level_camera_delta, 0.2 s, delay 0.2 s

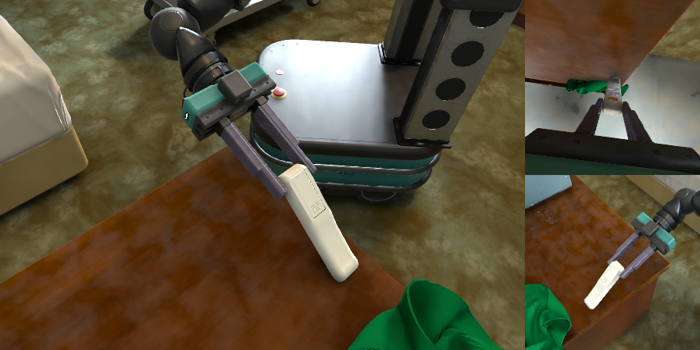R 56 454 364, 63 37 -68, 73 0 68, 45. Camera 561, 3 78 63, 100 -3 0

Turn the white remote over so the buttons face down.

R480545521536500534494
